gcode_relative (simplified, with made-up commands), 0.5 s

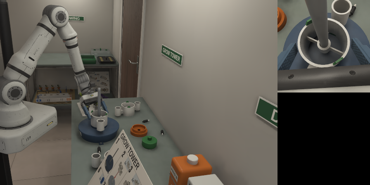R 363 274 913, 62 -34 -70, -48 -88 0, 103. Base. Camera 899 -809 1509, -26 90 -36, 95 30 6

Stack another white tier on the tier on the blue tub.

G91 G1 X-16.5 Y68.7 Z44.7 A0.1 B2.5 C12.1 S102.7
